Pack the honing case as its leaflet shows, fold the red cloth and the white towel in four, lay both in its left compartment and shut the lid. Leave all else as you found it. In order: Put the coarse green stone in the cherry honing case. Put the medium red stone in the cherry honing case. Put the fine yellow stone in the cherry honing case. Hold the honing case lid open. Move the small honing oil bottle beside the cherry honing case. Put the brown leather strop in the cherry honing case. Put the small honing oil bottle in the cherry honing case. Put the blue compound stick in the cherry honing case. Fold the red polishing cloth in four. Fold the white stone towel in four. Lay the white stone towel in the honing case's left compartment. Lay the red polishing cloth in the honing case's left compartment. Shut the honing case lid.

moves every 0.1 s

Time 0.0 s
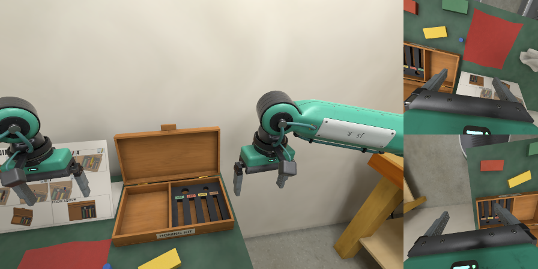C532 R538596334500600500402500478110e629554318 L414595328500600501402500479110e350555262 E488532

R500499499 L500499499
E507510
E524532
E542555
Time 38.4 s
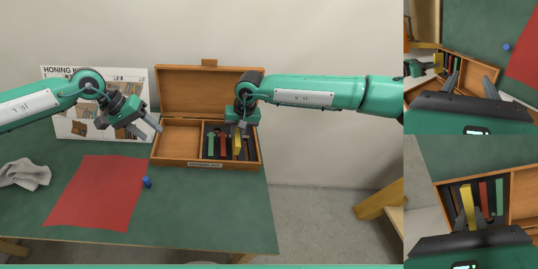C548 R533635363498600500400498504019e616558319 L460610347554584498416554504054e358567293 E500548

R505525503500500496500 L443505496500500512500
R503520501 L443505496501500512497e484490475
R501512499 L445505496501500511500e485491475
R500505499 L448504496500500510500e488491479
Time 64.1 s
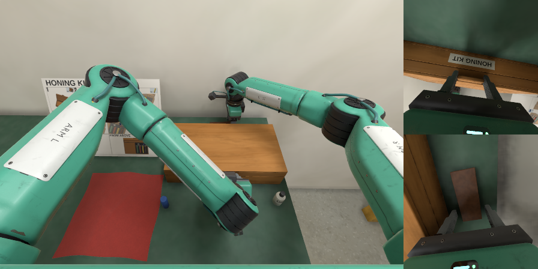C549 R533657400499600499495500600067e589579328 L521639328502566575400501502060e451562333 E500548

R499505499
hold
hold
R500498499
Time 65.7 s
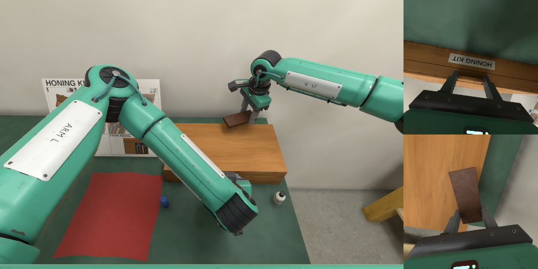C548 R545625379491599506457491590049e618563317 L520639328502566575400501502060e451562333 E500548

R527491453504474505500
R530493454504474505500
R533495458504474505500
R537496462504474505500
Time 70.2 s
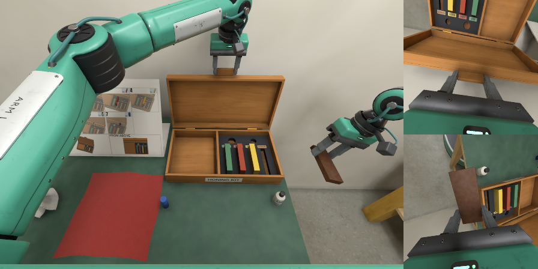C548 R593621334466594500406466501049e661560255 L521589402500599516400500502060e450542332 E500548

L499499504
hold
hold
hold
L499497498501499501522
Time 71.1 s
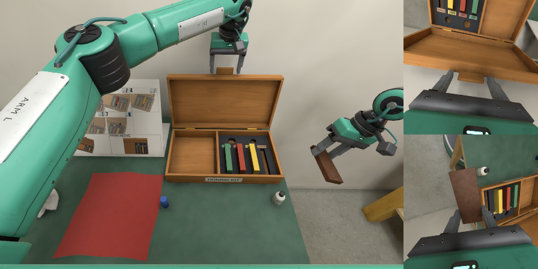C548 R593621334466594500406466501049e661560255 L521588403499599516400499501082e452542332 E500548

L498491498
L499482494
L499474488
L499476479
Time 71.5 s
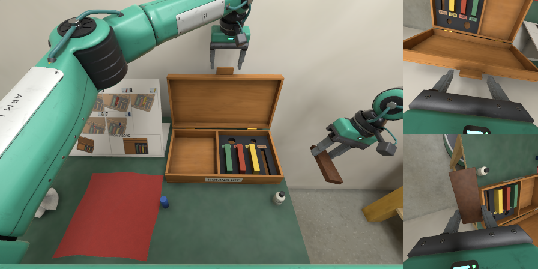C548 R593621334466594500406466501049e661560255 L521582401499599516400499501082e451538331 E500548

L498483469
L498492461500500499500
L498498457499500498500
L500504455498501495495
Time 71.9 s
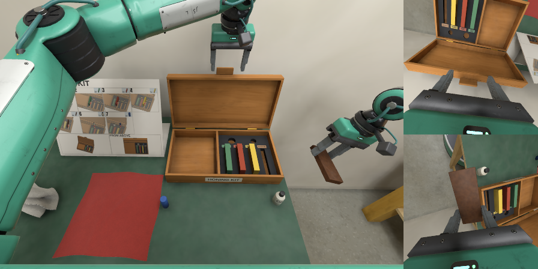C548 R593621334466594500406466501049e661560255 L521578386500599517400500501082e440535332 E500548

L501510456497501492500
R492498499500500502500 L501514457497501488491
R481496499500500504500 L502516457496500486500
R467494499500500507500 L502517457496500485495
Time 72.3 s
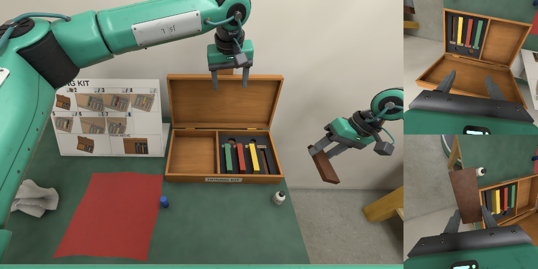C548 R589621334463593500407463500049e660561256 L522583368516598513401516502072e426541332 E500548

R455492500501500511500 L503517457496501484500
R446491500501500514500e494502521 L503517457496501484495
R443490500500500515500 L503517457496501485500
R442489500500500515500 L503516457496501485495
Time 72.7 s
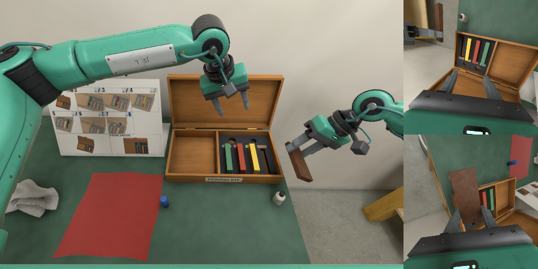C548 R568617335446584500416446500049e658562264 L524591350537592508407537502062e413552331 E500548

R442490499500500515500 L503516458496501484500
R443490499501500515500 L503515459496501484495
R444490500501500515500 L502514459496501485500
R454491500500500512500 L501511466497501488500
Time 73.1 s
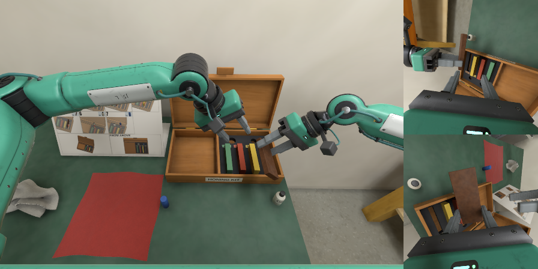C548 R544613335430571500429430500049e654567274 L526597333557582503418557501052e403565327 E500548

R467493499500500509500 L501509475498501492500
R482495499500500505500e495502510 L501505486498500495500
R493498499 L501501493499500498500
R498499500500500501500 L499499498
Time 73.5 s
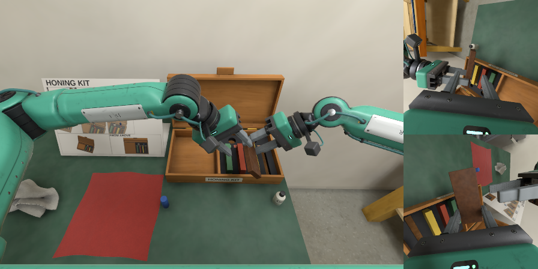C548 R535612335424565500435424500049e652568279 L527600326564577501423564499052e400571325 E500548

hold
R499499499
hold
hold
L499500500
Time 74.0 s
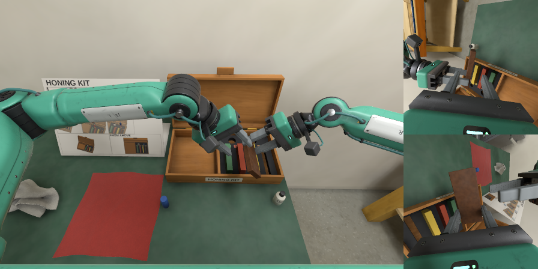C548 R535612335423564500436423500049e652569279 L526600327564577501423564500052e400571325 E500548

hold
hold
hold
L504505500500501499500
L510511501500501498500
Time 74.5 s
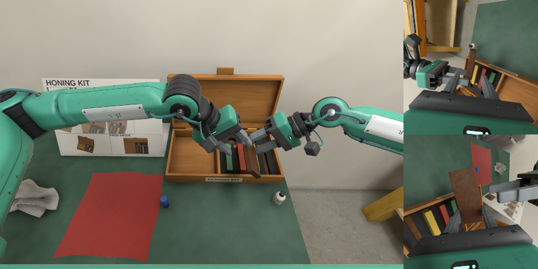C548 R535612335423564500436423500049e652569279 L527601327564577501423564500052e400572326 E500548

L515517502500500497500
L517519502500500497500
L514516500
L510511498500500500460
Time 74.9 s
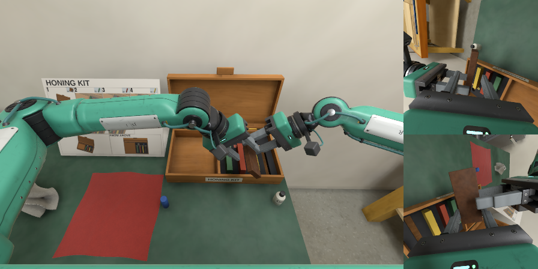C548 R535612335423564500436423500049e652569279 L534609328566575500425566500052e405578326 E500548

L504505499500500500460
L501500499500500500460
L499499499501500500480
L498499499
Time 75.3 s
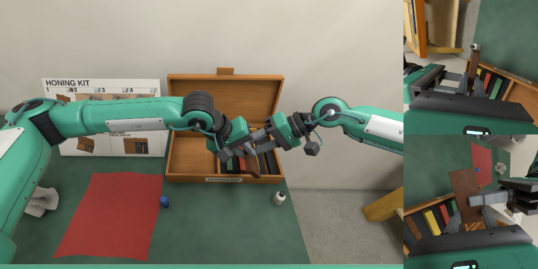C548 R535612335424565500435424500049e652569279 L535610328566575500425566501014e407578327 E500548

hold
R500498499500500501523 L499499499500500499500
hold
hold
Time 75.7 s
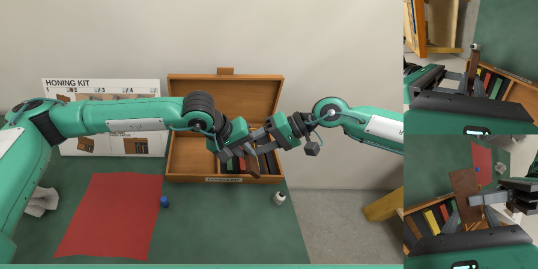C548 R535612335424564500436424500070e652568279 L535610328566575500425566501014e407579327 E500548

hold
hold
R505494499
R513489499
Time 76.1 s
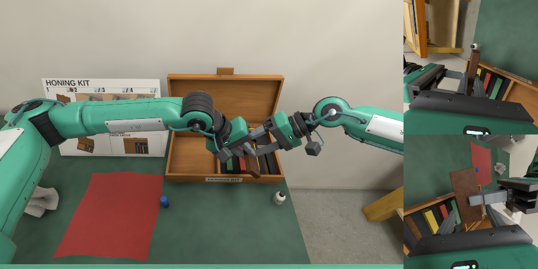C548 R536611335423564500436423500072e652568278 L535610328566575500425566501014e407579327 E500548

R525485498500500498500 L503502502500500503500
R537486496500500495495 L509507507500500508500
R547492494500500492500 L519514515500500515500
R553500493500500489496 L527520521500500521500
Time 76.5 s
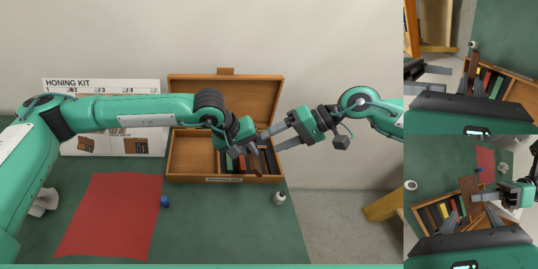C548 R551606334428569500431428500067e657564268 L540614332557582500418557500014e416575330 E500548

R556505492500500488500 L531524526500500525500
R556506492500500487496 L532525528501500526500
R555507491500500486500 L532524528501500526500
R555507492500500486495 L530524526501500525500
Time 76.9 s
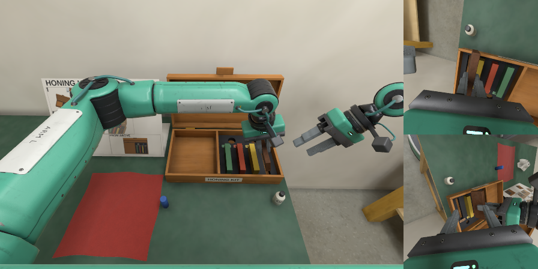C548 R575609331442581501419442500059e661561254 L553625344523597499403523501014e448567333 E500548

R556507492500500486500 L523524520501500520500
R555506492500500487497 L516524514501500514500
R551505492500500487500 L508525508501500507500
R544504493500500489500 L501524503501500502500
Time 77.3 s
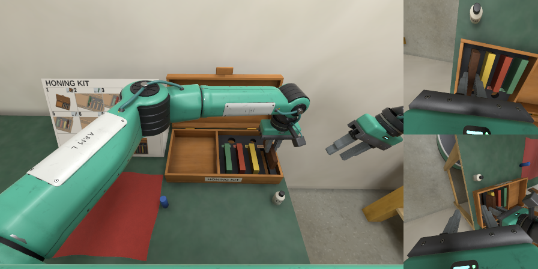C548 R598612328458591501409458500051e662558243 L561635350500600499400500501014e471568328 E500548

R531503495500500492500 L498519500
R517502497500500495500 L498512499
R507500498
hold
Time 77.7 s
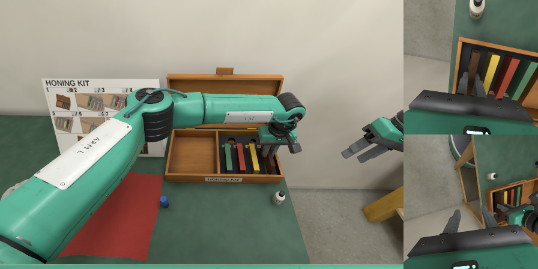C548 R608614327465594501406465500051e663557240 L561642351500600500400500501014e472571327 E500548

L499499499
L499499499
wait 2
R499499499
L500499499501501501500
L500500498
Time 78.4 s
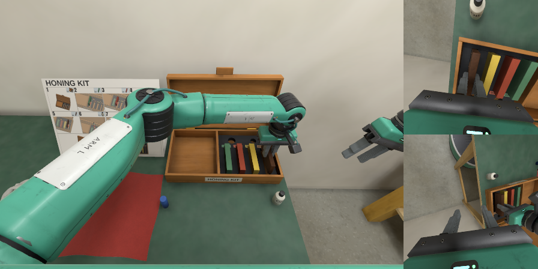C548 R608613327466594501406466500051e663557240 L561642351500600500400500501014e472571327 E500548

L500502498
L499504499
L499505499
L499505499
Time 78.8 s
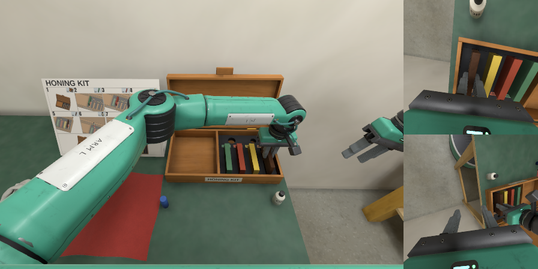C548 R608613327466594501406466500051e663557240 L561644351499600500400499501014e473572327 E500548

L499504499
L499504499
L499504499
L499504499
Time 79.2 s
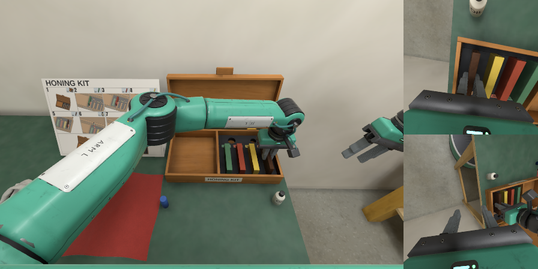C548 R608613327466594501406465500051e663557240 L561646351499600501400499501014e473573326 E500548

L499504499
L499504498
L499504498
L499503499
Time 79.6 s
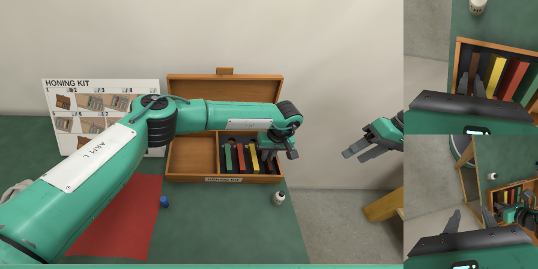C548 R608614327466594501406465500051e663557240 L561648351499600501400499502014e473575326 E500548

hold
L499500499
hold
hold
L499499499500500500513
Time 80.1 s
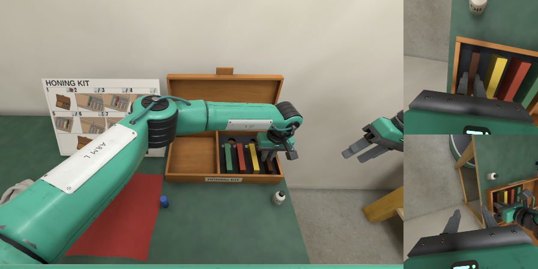C548 R608613327466594501406466500051e663557240 L561649351499600500400499502014e474575326 E500548

hold
hold
hold
R495500498500500499500 L499495499
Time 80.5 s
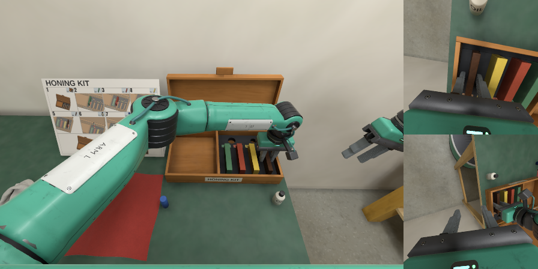C548 R608614327466594501406466500051e663557240 L561649351499600500400499502027e474575326 E500548

R489503496501500497500 L499487499
R479508493502500495503 L496476498500500499505
R467513489503501492500 L491465497
R458516487503501490504 L482461495500500498513
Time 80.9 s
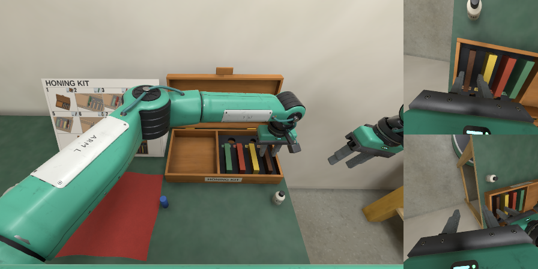C548 R598618323474597504403474500055e662558242 L559638350500600501400500502042e470570328 E500548

R454518486503501490500e497506528 L470465491500500496500
R453519486504501490500e495507534 L459472488500500495505
R453518486504501489500e492510542 L453479487499500494500
R454517486504501489503 L450484486499500494500
